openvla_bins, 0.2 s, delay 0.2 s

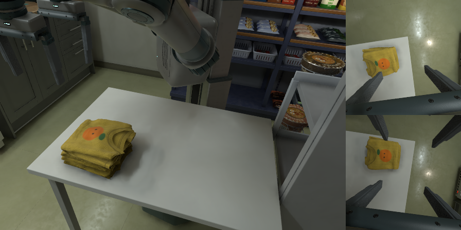R -337 -194 759, -8 84 54, -96 -21 19, 128. L -376 -112 649, -3 74 67, -96 -21 18, 128. Base. Camera 612, 5 -79 -60

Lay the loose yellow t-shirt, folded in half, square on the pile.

done
